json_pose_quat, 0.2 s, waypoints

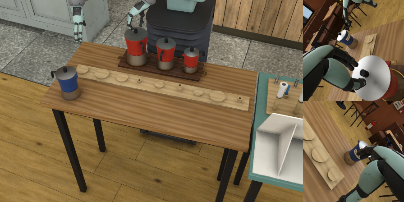R 457 -336 971, 0 0 -100, 97 25 0, 81, tips 13 -22 96, 18 101 97, 3 102 98. L 377 -116 997, 0 0 -100, -76 64 -1, 29, tips 12 -18 105, 17 -60 106, 4 -61 105. Base. Camera 1501 292 1788, -66 -20 -73, -28 96 -1
{"right": {"position": [0.457, -0.336, 0.971], "rotation": [0.003, -0.611, -0.792, 0.000], "gripper": 0.081, "thumb": [0.013, -0.022, 0.096], "index": [0.018, 0.101, 0.097], "middle": [0.003, 0.102, 0.098]}, "left": {"position": [0.377, -0.116, 0.997], "rotation": [0.001, -0.422, 0.907, -0.003], "gripper": 0.029, "thumb": [0.012, -0.018, 0.105], "index": [0.017, -0.060, 0.106], "middle": [0.004, -0.061, 0.105]}, "base": [0.000, 0.000, 0.000]}

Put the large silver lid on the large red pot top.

{"right": {"rotation": [0.002, -0.611, -0.791, 0.000], "index": [0.018, 0.101, 0.096], "middle": [0.004, 0.102, 0.098]}, "left": {"position": [0.382, -0.090, 1.016], "thumb": [0.013, -0.018, 0.105], "index": [0.017, -0.061, 0.106]}}
